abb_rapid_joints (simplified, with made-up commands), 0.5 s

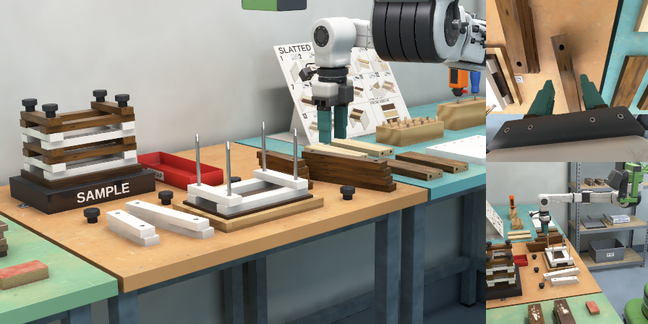R joints 65 79 -84 73 -102 92 -9, 841 -241 907, 0 0 -100, 30 -95 -1, 48. Torso joints 391. Base. Camera -577 856 1280, 83 -50 -23, -52 -85 -3
MoveAbsJ [64.8,79.2,-84.4,73.4,-101.6,92.4,-9.5], v10, fine, tool0;
g_MoveTo 47.9;
Set_torso [391.2];
Set_base [0.0,0.0,0.0];

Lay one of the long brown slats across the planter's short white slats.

MoveAbsJ [64.6,75.8,-85.8,71.9,-104.6,89.6,-10.5], v100, fine, tool0;
Set_torso [389.8];
